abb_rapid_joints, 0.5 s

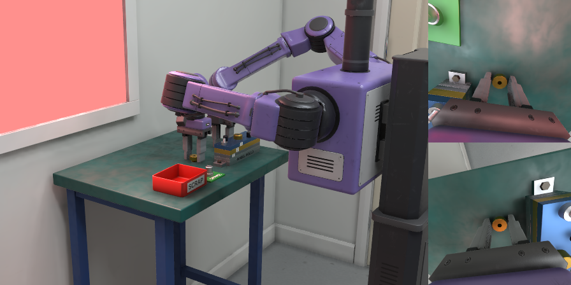R joints 121 26 42 89 -37 -72 -30, 552 -170 16, 0 0 -100, -100 -5 0, 38. L joints 97 8 75 71 -50 -95 2, 546 -14 16, 0 0 -100, 100 5 0, 38. Torso joints 637. Base. Camera -454 1236 538, 57 -77 -29, -80 -60 1
T_ROB_R: MoveAbsJ [121.0,25.7,41.7,88.9,-37.5,-72.0,-30.3], vmax, fine, tool0;
T_ROB_R: g_MoveTo 37.8;
T_ROB_L: MoveAbsJ [97.1,8.3,75.2,71.1,-50.1,-95.1,2.3], vmax, fine, tool0;
T_ROB_L: g_MoveTo 37.8;
Set_torso [637.1];
Set_base [0.0,0.0,0.0];

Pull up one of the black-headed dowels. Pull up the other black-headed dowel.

T_ROB_R: MoveAbsJ [124.8,26.2,42.3,89.2,-33.8,-76.1,-29.8], vmax, fine, tool0;
T_ROB_L: MoveAbsJ [100.6,8.6,75.9,71.6,-46.1,-98.1,3.1], vmax, fine, tool0;
Set_base [-0.1,0.0,0.0];
